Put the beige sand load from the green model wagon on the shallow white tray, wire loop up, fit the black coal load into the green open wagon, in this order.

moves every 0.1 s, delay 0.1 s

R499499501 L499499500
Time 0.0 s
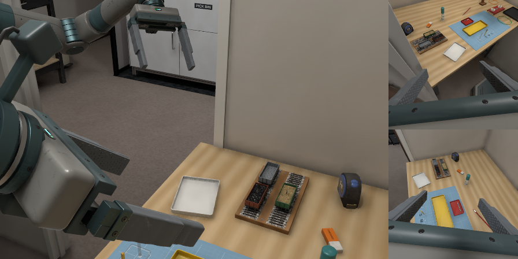C530 R489571337554566552564508424128e401581263 L484591491525566430415480451128e400591564

hold
R500500500
R501501500501500500500
R504502500502500500500e503504502
R506504501503500501500e505507503 L498499501
R509506501503501501500e506509504
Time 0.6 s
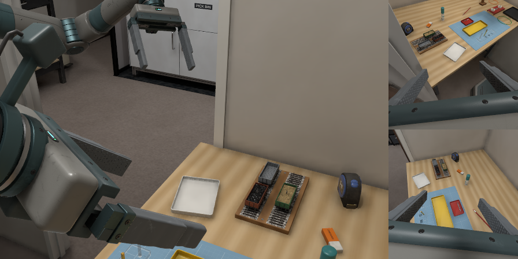C530 R490572337554566553564509424128e401581263 L484591490525566430415480451128e400591564

R512509502504501501500e507511505
R515511503505501501500e508513506
R517513504506500501500e510516508
R520515506506500501500e511517509
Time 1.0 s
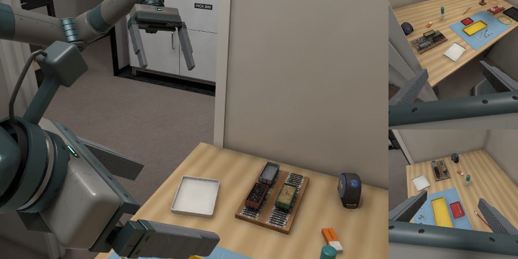C530 R494574337553564555563513424128e403585264 L484591491525566430415480451128e400592564

R522517508507500502500e514519511
R524520511507500502500e516520513
R526522514507500502500e519521515
R528524517507499502500e521521516
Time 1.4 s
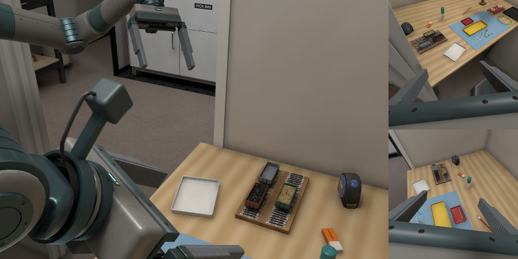C530 R501580339551561560563520425128e407591268 L484591491525566430415480451128e400591564

R529527521506498502500e524521518
R531528526506498502500e527521520
R532529531506498502500e530520522
R532530535505497502500e532519524
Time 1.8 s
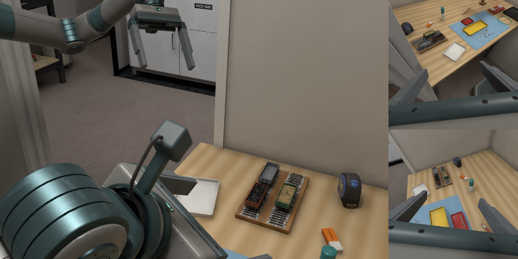C530 R511589346548558565564528428128e414598273 L484591491525567430415480451128e400591564

R532530540504496502500e534518526
R532530545503495502500e537515528
R531530550502495501500e539513530
R530529553501494501500e539510530
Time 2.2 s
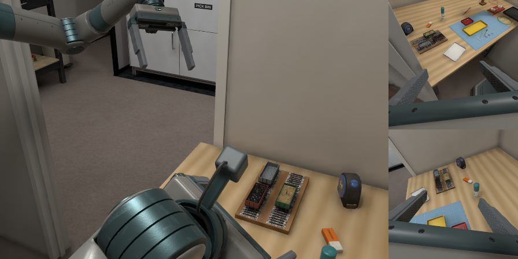C530 R522600358544556571566533433128e425604281 L484591491525567430415480451128e400591564

R529528556500494500500e541507532
R527527557498493500500e542503532
R525525558497493499500e542500533
R523524558495492498500e541497533
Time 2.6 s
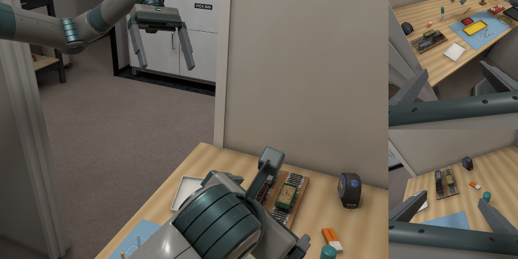C530 R532609376537556574571534438128e438606291 L484591491525567430415480451128e400591564

R521522558494492498500e541493533
R519520556494492497500e540491533
R517518553493492497500e538488532
R516516549492493496500e536486531
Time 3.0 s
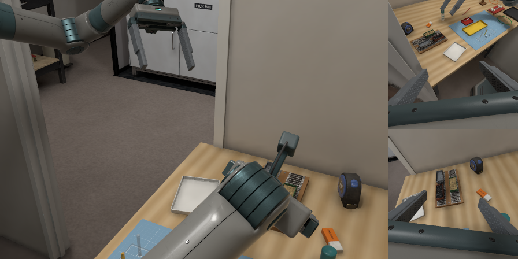C530 R540618395531560574577530443128e451604302 L484591491525566430415480451128e400591564

R515514545491493495500e534484530
R514513540491493495500e531483528
R513511536491494494500e529482527
R512510531491494494500e526482525
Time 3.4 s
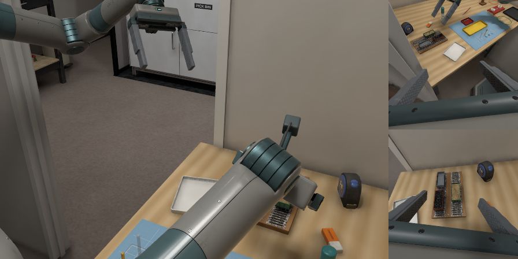C530 R545623411528565570583521448128e462599311 L484591491525566430415480451128e400591564

R511508527491495494500e524481523
R511507522492495495500e521482521
R510505518492496495500e519483519
R509503515493496495500e516485517
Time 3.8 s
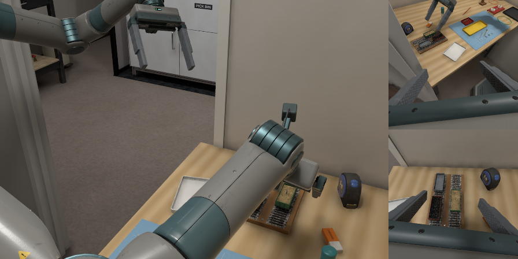C530 R550627420528571565587511452128e470593318 L484591491525566430415480451128e400591564

R508502512494497496500e513487515
R507502508495498496500e511489513
R505501506496499497500e508491510
R503500504497499498500
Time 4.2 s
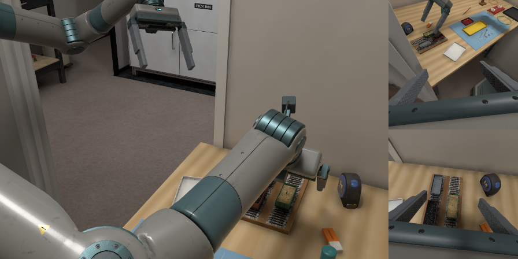C530 R553628425529574561589503455128e474589323 L484591491525566430415480451128e400591564

hold
R500499501
hold
hold
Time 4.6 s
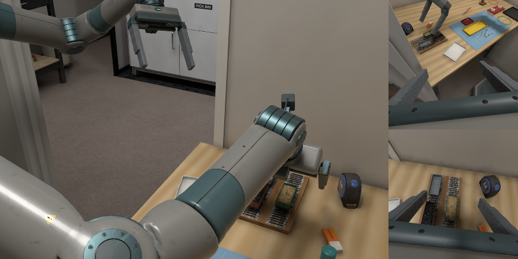C530 R554628426529575559590500455128e475587324 L484591491525566430415480451128e400591564

hold
hold
hold
R498498499
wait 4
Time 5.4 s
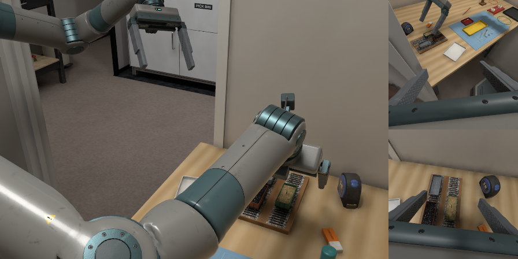C530 R554628426529575559589500455128e475587324 L484591491525566430415480451128e400591564

R499504499500500500460
R499510499500500500460
R499516499500500500460
R499518499500499499460
R499517499500499499460
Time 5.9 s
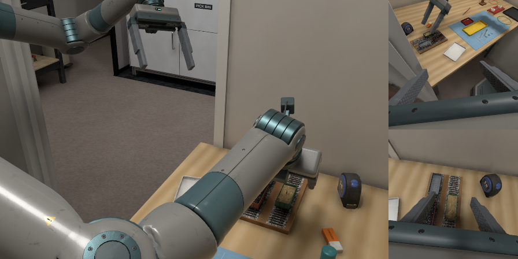C530 R554631426529575559589500455088e475588324 L484591491525566430415480451128e400591564

R498514499500500499460
R499510500500500500461
R499507500500500500500
hold
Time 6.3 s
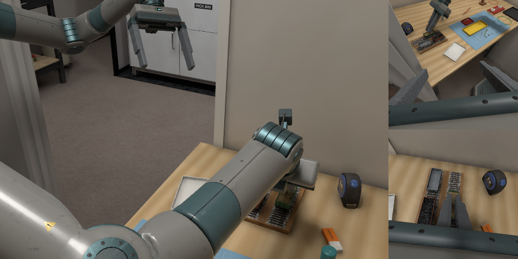C530 R554636426530575560590500456008e474591324 L484591491525566430415480451128e400591564

hold
hold
hold
R498499499500500500492
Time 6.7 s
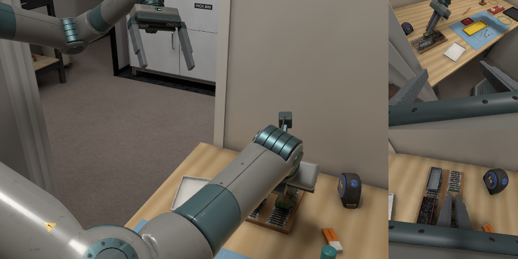C530 R554637426529575560590500456008e474591325 L484591491525566430415480451128e400591564

hold
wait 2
R499497499
R499495499
R499490499
